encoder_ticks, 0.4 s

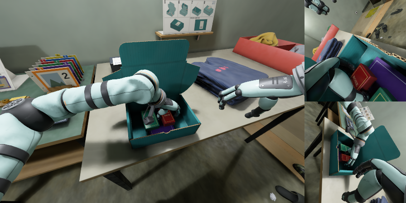R joints 102 109 -50 132 135 -73 17, 447 -235 971, 14 -10 -99, 57 82 0, 48, tips 12 9 105, 18 69 105, 4 69 105. L joints 101 38 -62 102 96 -75 27, 532 -78 834, 13 3 -99, -22 98 0, 55, tips 13 -5 105, 18 -73 105, 3 -73 106. Torso joints 86. Base. Head -2 24. Camera 277 -5 1175, 71 -3 -70, -3 -100 1
3208,3289,1474,3554,3582,1214,2243,48,12,9,105,18,69,105,4,69,105,3194,2479,1338,3203,3144,1197,2356,55,13,-5,105,18,-73,105,3,-73,106,86,0,0,2048,2026,2316

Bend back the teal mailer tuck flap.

3208,3289,1474,3555,3582,1214,2243,48,12,9,105,18,70,105,4,69,105,3243,2489,1351,3207,3199,1167,2379,55,12,-5,105,18,-73,105,3,-74,106,86,0,0,2048,2026,2315
